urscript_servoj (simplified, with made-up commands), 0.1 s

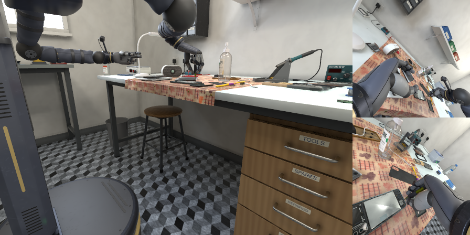R joints 46 19 -67 90 4 -104 100, 572 -132 821, 11 -9 -99, 69 -71 14, 4, tips 15 37 124, 24 57 125, 6 55 125, -10 42 56, -22 42 51. L joints -17 27 7 103 121 -36 -4, 471 230 904, 29 -96 0, -96 -29 0, 35, tips 15 -22 124, 24 -72 125, 6 -72 125, -10 -40 66, -22 -39 59. Torso joints 703. Base. Camera -69 -724 856, 63 72 -29, 75 -66 0
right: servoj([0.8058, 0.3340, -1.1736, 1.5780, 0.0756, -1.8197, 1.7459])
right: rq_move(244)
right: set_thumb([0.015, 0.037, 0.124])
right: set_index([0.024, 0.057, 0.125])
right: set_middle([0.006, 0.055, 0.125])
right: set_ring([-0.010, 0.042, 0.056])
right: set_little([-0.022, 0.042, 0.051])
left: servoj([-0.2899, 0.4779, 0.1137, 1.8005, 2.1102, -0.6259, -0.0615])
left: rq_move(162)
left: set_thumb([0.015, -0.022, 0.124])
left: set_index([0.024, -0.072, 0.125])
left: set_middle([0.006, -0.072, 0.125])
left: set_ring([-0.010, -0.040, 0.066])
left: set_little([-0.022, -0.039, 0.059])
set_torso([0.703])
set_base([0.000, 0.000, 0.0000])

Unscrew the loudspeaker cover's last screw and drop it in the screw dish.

right: servoj([0.8077, 0.4045, -1.2027, 1.6503, 0.0965, -1.7182, 1.6671])
right: rq_move(255)
right: set_thumb([0.016, 0.046, 0.121])
right: set_index([0.023, 0.052, 0.123])
right: set_middle([0.006, 0.051, 0.123])
right: set_little([-0.022, 0.042, 0.050])
left: rq_move(163)
left: set_thumb([0.016, -0.022, 0.124])
left: set_index([0.024, -0.071, 0.125])
left: set_little([-0.021, -0.039, 0.059])
set_base([0.000, 0.000, 0.0002])
